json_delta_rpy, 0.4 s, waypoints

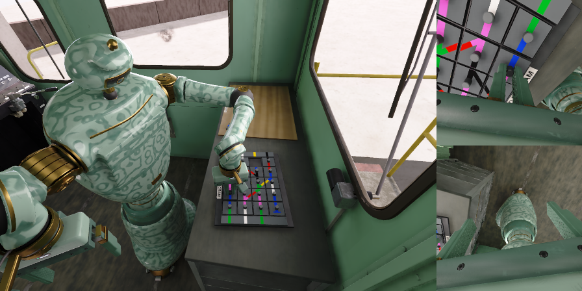R 363 -340 250, 0 1 -100, -64 -77 -1, 110. L 481 49 44, 0 -1 -100, -79 -62 1, 11. Base. Camera 667 -315 662, -38 62 -69, 88 48 -5

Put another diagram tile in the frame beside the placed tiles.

{"right": {"position": {"x": -0.3, "y": 0.3, "z": 0.2}}, "left": {"position": {"x": -0.1, "y": 0.4, "z": -8.2}, "grip": 0.00}, "base": {"forward": 0.0, "left": 0.1, "turn_left": 0.0}}
